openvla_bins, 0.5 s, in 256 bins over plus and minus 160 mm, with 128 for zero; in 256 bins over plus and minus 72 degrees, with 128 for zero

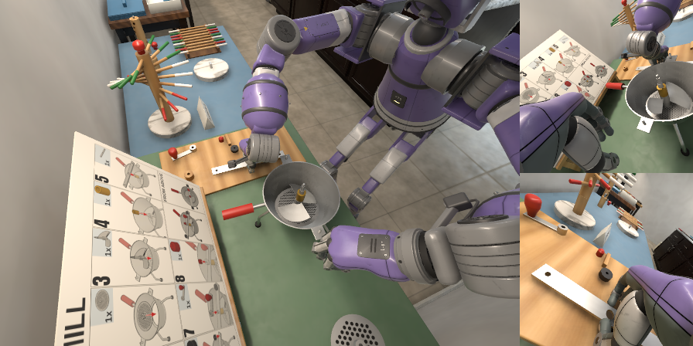R -38 -29 787, -1 56 83, -29 -79 54, 10, tips 18 30 106, 17 67 107, 6 43 67, -10 40 59. L 145 153 429, 0 56 83, 95 27 -18, 26, tips 15 -27 125, 23 -67 126, 6 -67 125, -10 -40 66. Base. Camera 1448, 0 -56 -83

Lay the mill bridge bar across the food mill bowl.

132 86 60 128 127 126 0 128 130 127 129 126 128 128 129 126 128 129 126 128 128 128 128 128 128 69 128 128 128 128 128 128 128 128 128 128 128 128 128 128 128
